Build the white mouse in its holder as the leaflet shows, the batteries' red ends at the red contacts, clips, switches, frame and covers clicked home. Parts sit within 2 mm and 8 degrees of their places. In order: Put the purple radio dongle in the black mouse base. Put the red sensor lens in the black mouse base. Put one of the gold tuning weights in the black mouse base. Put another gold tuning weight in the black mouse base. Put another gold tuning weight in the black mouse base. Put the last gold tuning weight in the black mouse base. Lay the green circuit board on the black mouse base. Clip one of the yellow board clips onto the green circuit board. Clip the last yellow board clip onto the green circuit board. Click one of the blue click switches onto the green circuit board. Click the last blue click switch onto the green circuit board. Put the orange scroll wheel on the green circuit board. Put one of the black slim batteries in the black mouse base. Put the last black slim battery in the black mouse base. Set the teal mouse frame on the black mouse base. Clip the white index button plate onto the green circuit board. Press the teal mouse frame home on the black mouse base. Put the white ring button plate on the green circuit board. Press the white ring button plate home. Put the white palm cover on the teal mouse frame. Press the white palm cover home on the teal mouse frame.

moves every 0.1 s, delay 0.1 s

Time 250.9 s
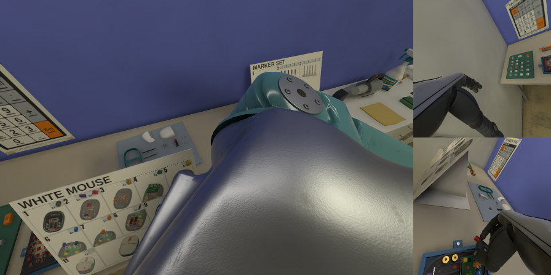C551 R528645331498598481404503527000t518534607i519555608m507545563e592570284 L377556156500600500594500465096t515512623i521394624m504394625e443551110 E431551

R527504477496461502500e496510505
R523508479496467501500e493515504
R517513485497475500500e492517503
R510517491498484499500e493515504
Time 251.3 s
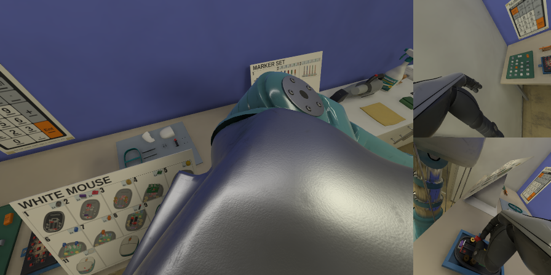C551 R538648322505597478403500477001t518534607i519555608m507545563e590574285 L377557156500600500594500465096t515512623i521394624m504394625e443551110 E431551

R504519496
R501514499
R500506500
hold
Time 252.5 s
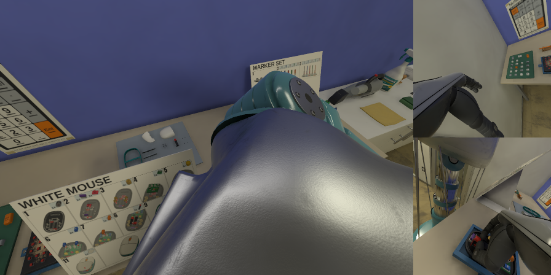C551 R540655320511595471407499464000t518534607i519555608m507545563e586582288 L377557156500600500594500465096t515512623i521394624m504394625e443551110 E431551

R500505500499500500500
R500504502
R499502503
hold
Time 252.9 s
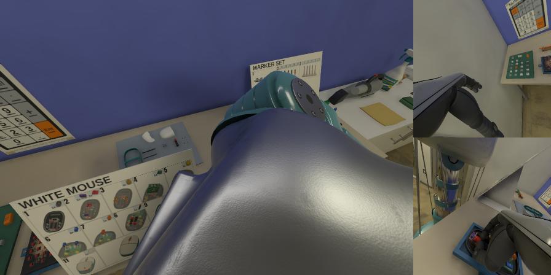C551 R540657321511595470407499464000t518534607i519555608m507545563e584583290 L377557156500600500594500465096t515512623i521394624m504394625e443551110 E431551

hold
R500500501
hold
hold
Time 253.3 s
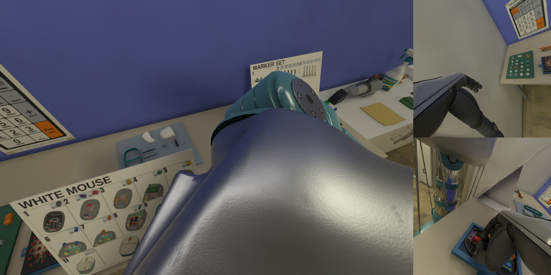C551 R540657321511595470407499464000t518534607i519555608m507545563e584584291 L377557156500600500594500465096t515512623i521394624m504394625e443551110 E431551

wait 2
Rt500503498i500497499
Rt501500500i500499500
Rt500499500i500501500
Rt500498500i500502500
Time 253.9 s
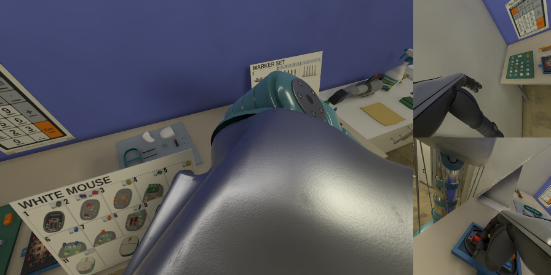C551 R540657321511595470407499464001t518534606i519555608m507545563e584584291 L377557156500600500594500465096t515512623i521394624m504394625e443551110 E431551

Rt500497501i500503500
Rt500497500i499506500m500499503
Rt499499500m500499505
R500501500m500499505
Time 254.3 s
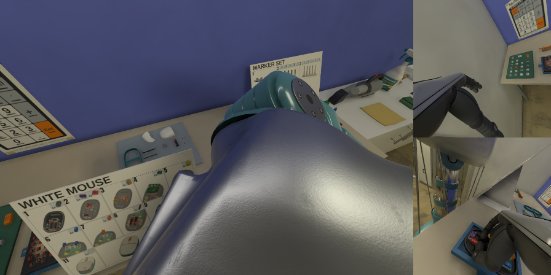C551 R540657321511595470407499464005t518532607i518558608m507544563e584584291 L377557156500600500594500465096t515512623i521394624m504394625e443551110 E431551

Rt500501500m500500505
Rt500501500
Rt500501500
hold
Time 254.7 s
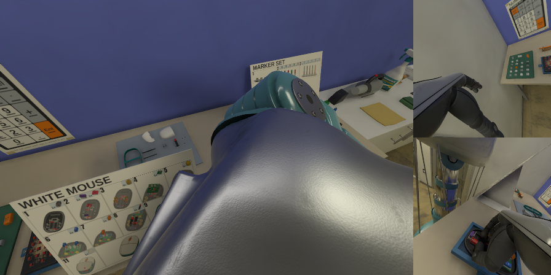C551 R540657321511595470407499464006t518532606i518562608m507543570e584584291 L377557156500600500594500465096t515512623i521394624m504394625e443551110 E431551

hold
hold
R500490500
R498480501e501499493
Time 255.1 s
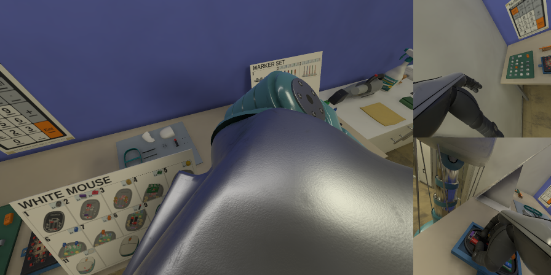C551 R540657321511595470407499464005t518532606i518562608m507544570e584584291 L377557156500600500594500465096t515512623i521394624m504394625e443551110 E431551

R488480506502499501500i500499499m500500502e495508496
R476484514503499501500e491512507
R463488523504499501500m500500502
R453492529505499502500m500500502
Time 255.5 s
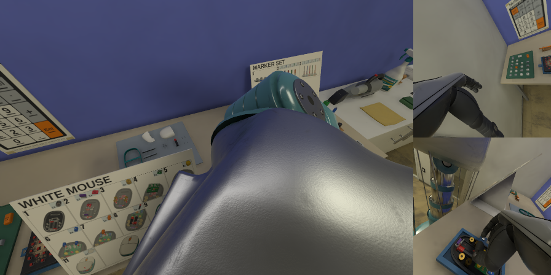C551 R533648326510596473407500463005t518533606i518561608m507543572e583586291 L377557156500600500594500465096t515512623i521394624m504394625e443551110 E431551

R449494531506499503500
R447494531506499503500e479514538
R447497532506499502500e476512540
R447500532506500503500m500500501
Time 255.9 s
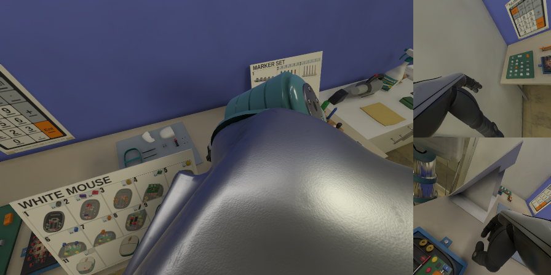C551 R511646339508598481408500461005t518533606i518561608m507543573e575592305 L377556156500600500594500465096t515512623i521394624m504394625e443551110 E431551

R448503532507500503500
R448505531507499503500
R448507531507499503500
R449509531506499503500
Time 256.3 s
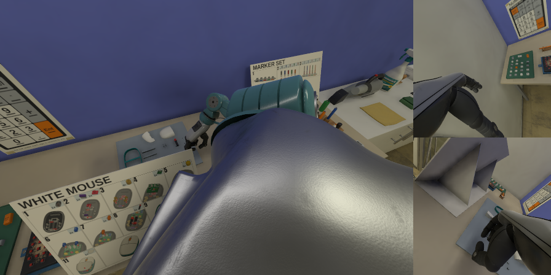C551 R488648353504599490408500460005t518533606i518561608m507543574e561597321 L377556156500600500594500465096t515512623i521394624m504394625e443551110 E431551

R452510529506499503500
R457509526506499503500
R468507519505500502500
R479505512503500501500
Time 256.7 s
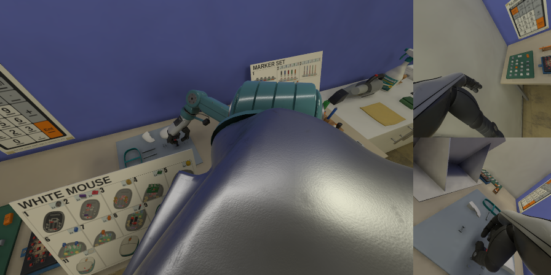C551 R468651365501600498409500458005t518533606i518561608m507543574e543599332 L377556156500600500594500465096t515512623i521394624m504394625e443551110 E431551

R489503506
hold
hold
hold
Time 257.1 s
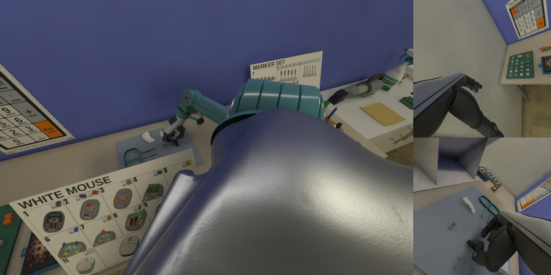C551 R464652367501600500409500458005t518533606i518561608m507543574e537599334 L377556156500600500594500465096t515512623i521394624m504394625e443551110 E431551

hold
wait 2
R501506500t500499500i500501500
R502511501
R502513501
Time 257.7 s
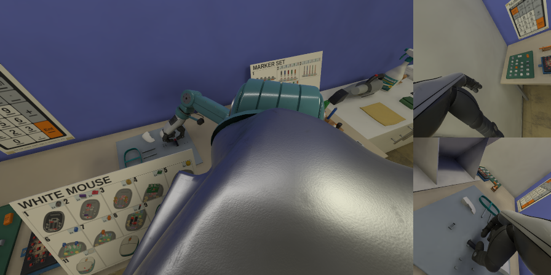C551 R464653367500600500409500458005t518533606i518561608m507543574e537599334 L377556156500600500594500465096t515512623i521394624m504394625e443551110 E431551

R501512500
R500511500
R500509501
R500505500
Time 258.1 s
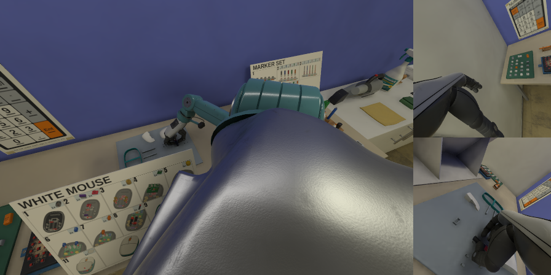C551 R465659368500600500409500458006t518532606i518562608m507543574e536600333 L377556156500600500594500465096t515512623i521394624m504394625e443551110 E431551

R500502500
hold
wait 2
Rt500505500i500495500
hold
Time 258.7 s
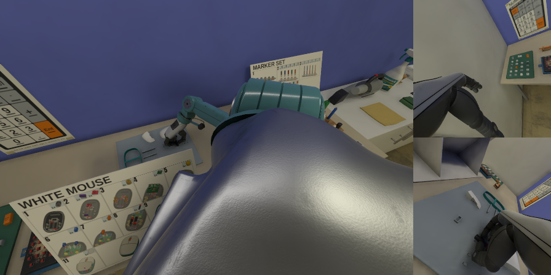C551 R465660368500600500409500458006t518532606i518562608m507543574e535600333 L377556156500600500594500465096t515512623i521394624m504394625e443551110 E431551

Ri501495500
Ri501495500
Rt500497500i500499500
Rt500499499i500498499m500500499
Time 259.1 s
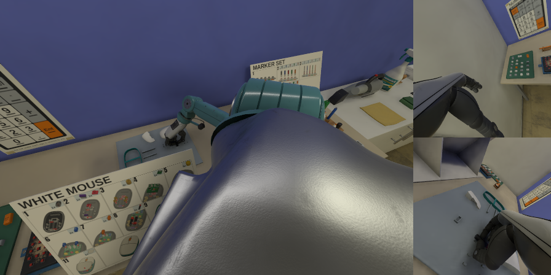C551 R465660368500600500409500458000t518536607i519557608m507543574e535600333 L377556156500600500594500465096t515512623i521394624m504394625e443551110 E431551

Rt501502497i501497497m500500497
Rt501504497i501496497
Rm500500497
Rt500505499i500494498m500500497
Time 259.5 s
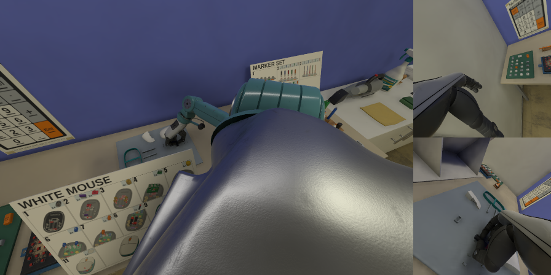C551 R465660368500600500409500458000t518535605i519556607m507543572e535600333 L377556156500600500594500465096t515512623i521394624m504394625e443551110 E431551

Ri501494498m500500497
Rm500500497
Rm500500497
R501496500
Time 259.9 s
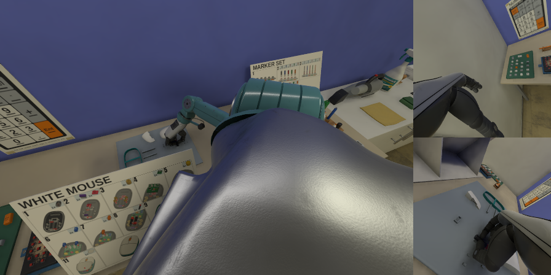C551 R464660368500600500409500459000t518535606i519556608m507543568e535600333 L377556156500600500594500465096t515512623i521394624m504394625e443551110 E431551

R501489500t500505497m500500497
R501482499
R502480498
R509482494499501500500m500501498
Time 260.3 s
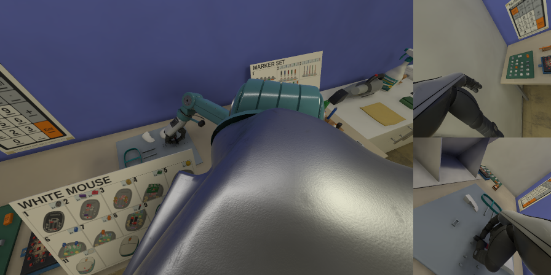C551 R465654367500600500409500459000t518535606i519556608m507544565e537599334 L377556156500600500594500465096t515512623i521394624m504394625e443551110 E431551

R519486487498501500500e521500490
R530488480497501499500e530500484
R540489473496501498500e538498479
R545489470496502498500
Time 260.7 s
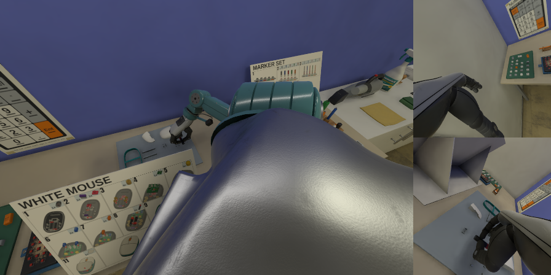C551 R475648361501600497408500460000t518535606i519556608m507544563e546599330 L377557156500600500594500465096t515512623i521394624m504394625e443551110 E431551

R547490468495502498500
R548492468495501498500
R548494468495501498500
R549497468495502498500
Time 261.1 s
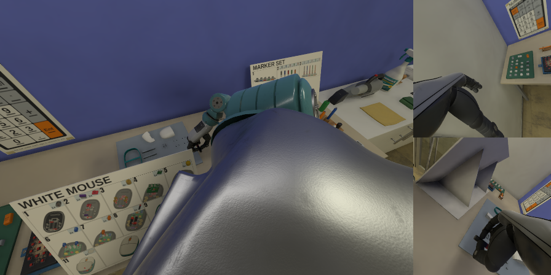C551 R495644347504600491407500462000t518535606i519556608m507544563e564596318 L377557156500600500594500465096t515512623i521394624m504394625e443551110 E431551

R549500468495502498500
R548502467495502498500e525486459
R548504468495501498500
R547506469495501498500
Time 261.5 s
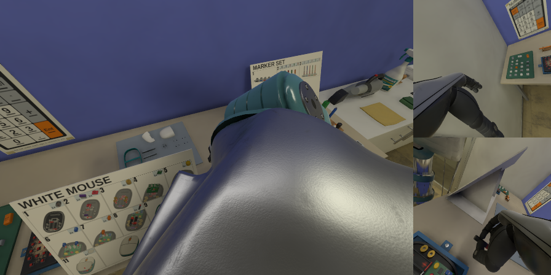C551 R517644333506599484406500465000t518535606i519556608m507544563e578590300 L377556156500600500594500465096t515512623i521394624m504394625e443551110 E431551

R545507470495502498500
R538509475496502498500
R527513482497501499500
R515517490
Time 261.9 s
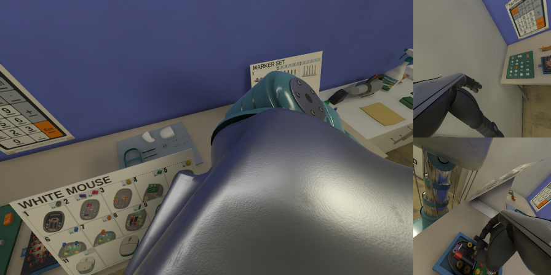C551 R534648321507597479405500468000t518535606i519556608m507544563e585582285 L377556156500600500594500465096t515512623i521394624m504394625e443551110 E431551

R506519496
R501515499
hold
hold
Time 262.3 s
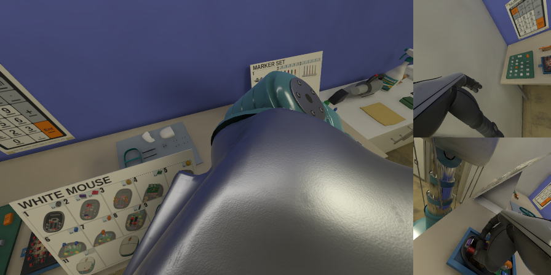C551 R537654319507597477405500468000t518535606i519556608m507544563e584583283 L377556156500600500594500465096t515512623i521394624m504394625e443551110 E431551

hold
hold
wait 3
R500502501499502499500
R500503501499503499500
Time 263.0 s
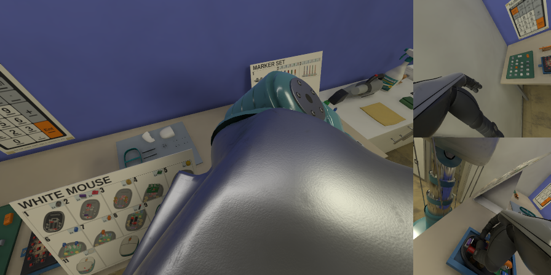C551 R537654319508597477405500468000t518535606i519556608m507544563e584583283 L377556156500600500594500465096t515512623i521394624m504394625e443551110 E431551

R500504501
R501505500
R500505501
R499504502
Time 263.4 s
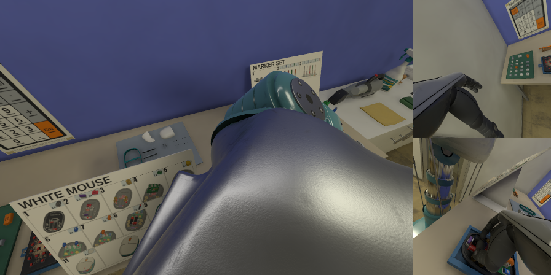C551 R537656320508597476405500470000t518535606i519556608m507544563e584584283 L377556156500600500594500465096t515512623i521394624m504394625e443551110 E431551

R499502502
R500501502
hold
R500500501
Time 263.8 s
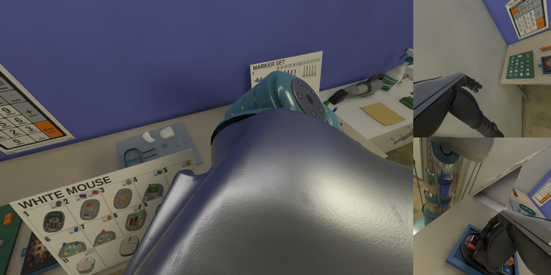C551 R537657321508597476405500470000t518535606i519556608m507544563e583584284 L377557156500600500594500465096t515512623i521394624m504394625e443551110 E431551

Rt501506497
hold
hold
Rt501503499i500498499
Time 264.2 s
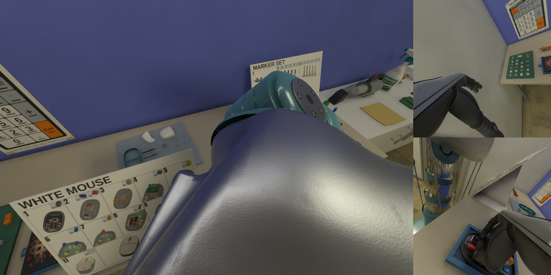C551 R537657321508597476405500470000t518535606i519556608m507544563e583585284 L377556156500600500594500465096t515512623i521394624m504394625e443551110 E431551

Rt499500500i500499500
Rt500499500i500501500
Rt500498500i500502500
Rt500497501i500503500
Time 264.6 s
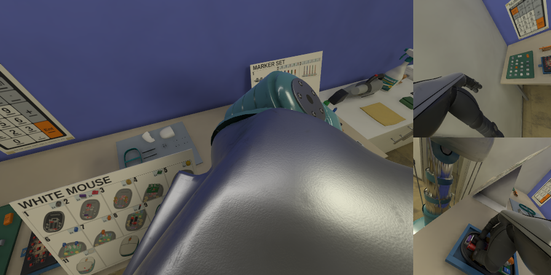C551 R537657321508597476405500470001t518534606i519556608m507544563e583584284 L377556156500600500594500465096t515512623i521394624m504394625e443551110 E431551

Rt500498500i500503500
Ri500503500
Rt500500499
hold
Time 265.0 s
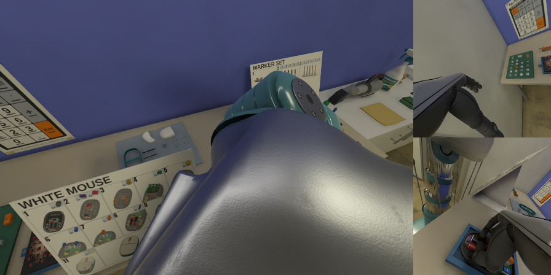C551 R537657321508597476405500470005t518532606i519560608m507544563e583585284 L377556156500600500594500465096t515512623i521394624m504394625e443551110 E431551

Ri499502500m500499503
hold
hold
hold
R500490500
